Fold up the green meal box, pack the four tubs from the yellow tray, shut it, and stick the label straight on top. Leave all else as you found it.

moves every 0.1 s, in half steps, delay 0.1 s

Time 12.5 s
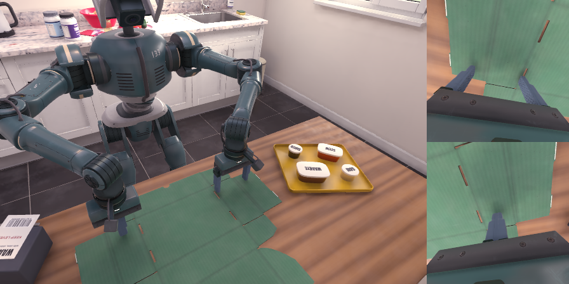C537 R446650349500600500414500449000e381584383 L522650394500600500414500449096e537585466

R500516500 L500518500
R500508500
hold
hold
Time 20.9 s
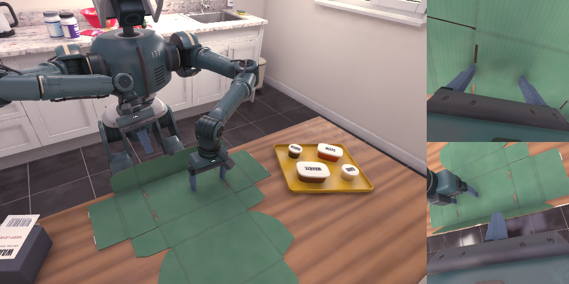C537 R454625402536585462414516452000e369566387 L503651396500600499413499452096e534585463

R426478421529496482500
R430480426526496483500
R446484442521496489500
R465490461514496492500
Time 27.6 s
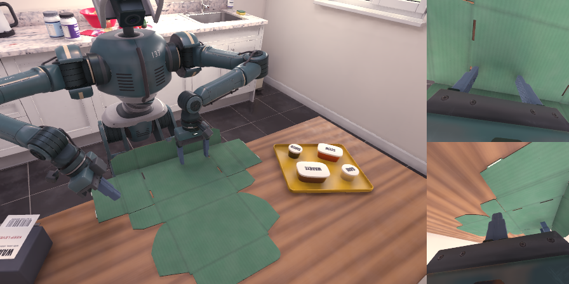C537 R440636366554584502485508599000e342580394 L488648422507599487411500454082e543580474

R527516419513516470500 L467522513486498492500e479502473
R541528403506494466500 L486524504e490516485
R547534400501480463500 L495520501497500501497e499514495
R552542417500476465500 L499514502
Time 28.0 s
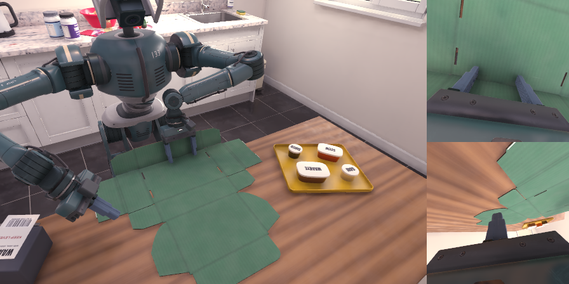C537 R445638350569572501501498600000e346586392 L479651425513596476412500453082e538579468

R554550439498476471500 L502512501
R548546470500482481500 L502508501
R536534494499488490500
R520518505
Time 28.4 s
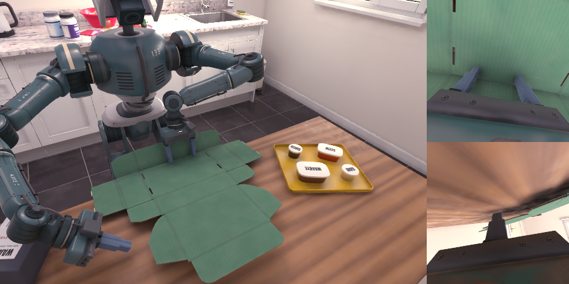C537 R455647337581557513485499599000e364599386 L479652425513596475412500453079e538580468

hold
hold
hold
R500502500500498500500
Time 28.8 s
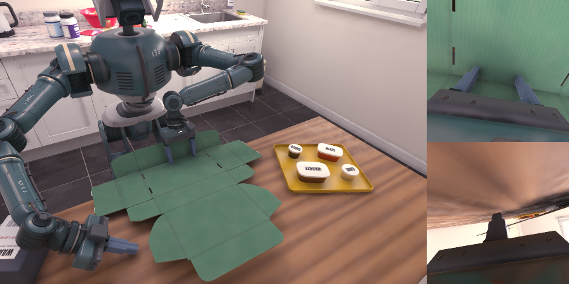C537 R458650337582556514483500599000e367601386 L479652426513596475412500453079e538580468

hold
L502504501
L501506503
L501508505
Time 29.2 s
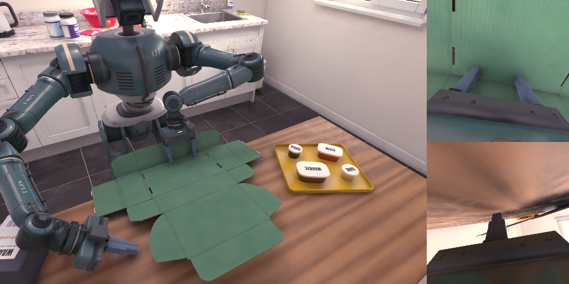C537 R458650337582556515482500598000e367601386 L479653426513596475412500453079e538580468

R502500501 L500508507
R515500509500496500500
R530500520499492497500
R553500536501488494500
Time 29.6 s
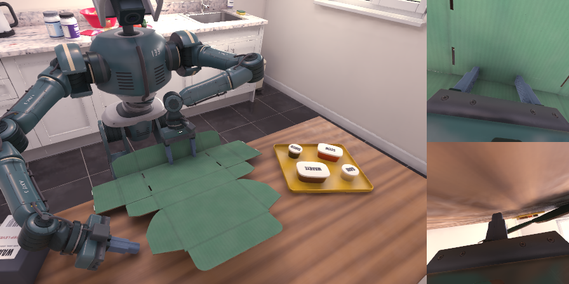C537 R460650339582556516480500598000e368601386 L479653427513596475412500453079e538581468

R567500544503484490500
R573500545503484488500
R565500539503486488500
R549502527503490490500 L500498500
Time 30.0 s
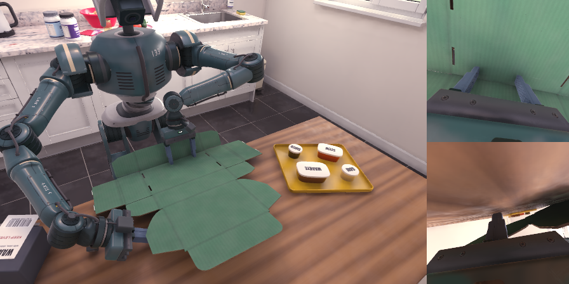C537 R473650347583549526470500596000e376604386 L479653427513596475412500453079e538581468

R534500518501494494500 L500494500
R517500510502496497500 L501484498
L501476498
R500500500500500500500 L514470488498502499500
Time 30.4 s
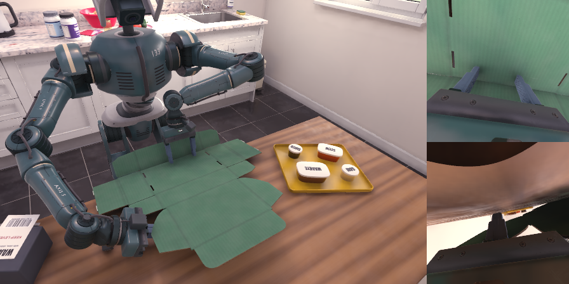C537 R479650350584545530466500594000e382607386 L479651427513596475412500453079e538580468

L531466472
L554472453495500497500
L567482437493500496500
L563498444493500496500
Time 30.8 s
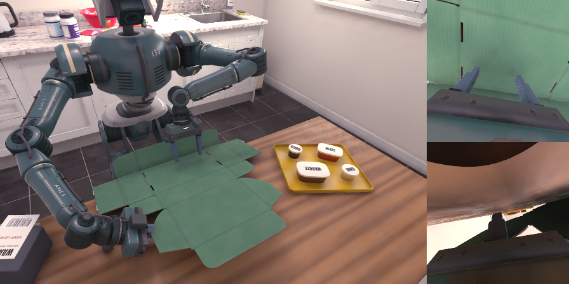C537 R479650350584545530466500594000e382607386 L487645420514595473411500454079e541577472

L545512459495500497500
L521524480497500498500
L507526492
L500528500
